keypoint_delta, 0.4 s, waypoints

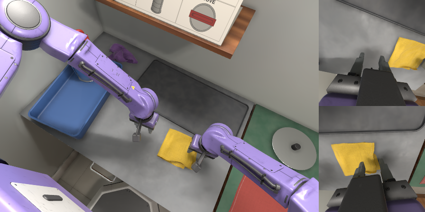R 176 741 172, -8 100 4, 92 9 -37, 44. L -30 712 263, 0 100 0, 92 0 -40, 45. Base. Camera 798, 4 89 45, 100 -4 0

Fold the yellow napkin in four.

R495547499498499501505500496 L500500500 B500500500
